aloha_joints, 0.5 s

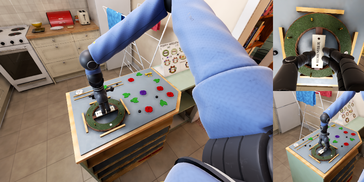R joints 113 25 -127 117 -58 8 -2, 657 -96 71, -1 0 -100, -100 1 1, 19, tips 0 -20 177, 15 21 179, -15 21 178. Torso joints 660. Base. Camera 130 -45 681, 65 -35 -68, -48 -88 0
[1.981, 0.440, -2.209, 2.047, -1.014, 0.133, -0.039, 0.12, 0.000, -0.020, 0.177, 0.015, 0.021, 0.179, -0.015, 0.021, 0.178, 0.660, 0.000, 0.000, 0.000]

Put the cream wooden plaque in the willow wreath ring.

[1.967, 0.439, -2.212, 2.043, -1.009, 0.120, -0.042, 0.03, 0.000, -0.005, 0.171, 0.015, 0.008, 0.175, -0.015, 0.010, 0.175, 0.660, 0.000, 0.000, 0.000]
